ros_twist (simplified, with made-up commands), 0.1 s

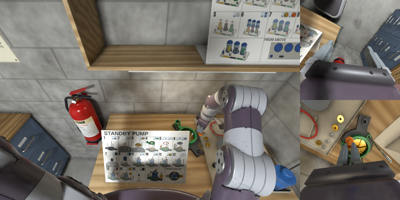R 470 -292 137, 0 -1 -100, -76 65 0, 11. L 136 387 216, 0 -1 -100, -30 95 -1, 94. Base. Camera 23 1 805, 72 1 -69, 1 -100 0

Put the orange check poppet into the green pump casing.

right_twist: {linear: {x: 0.160, y: 0.172, z: -0.007}, angular: {x: 0.00, y: -0.01, z: -0.19}}
right_gripper: {position: 0.000}
left_twist: {linear: {x: 0.000, y: 0.000, z: 0.000}, angular: {x: 0.00, y: 0.00, z: 0.00}}
left_gripper: {position: 0.094}
cmd_vel: {linear: {x: 0.000, y: 0.000}, angular: {z: 0.00}}
